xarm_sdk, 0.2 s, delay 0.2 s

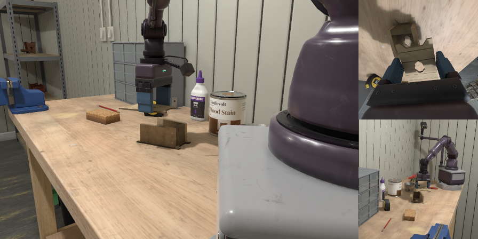R 453 262 111, 0 0 -100, -95 31 0, 75. Camera -216 110 258, 96 13 -26, 13 -99 1
arm.set_servo_cartesian([452.7, 262.4, 110.7, 179.7, 0.0, -108.3])
arm.set_gripper_position(682)

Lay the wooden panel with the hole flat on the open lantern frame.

arm.set_servo_cartesian([474.3, 227.3, 82.4, 180.2, 0.0, -113.5])
arm.set_gripper_position(642)
